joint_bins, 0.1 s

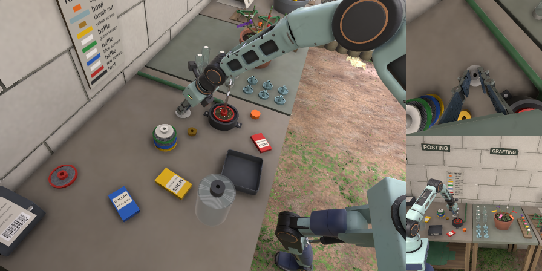R joints 28 58 5 80 -15 14 13, 680 -303 30, 44 -21 -88, -43 -90 0, 23. Torso joints 312. Base. Camera 468 301 666, 13 -62 -78, -95 -30 8

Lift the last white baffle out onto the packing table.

129 128 130 128 128 129 127 25 128 128 128 128
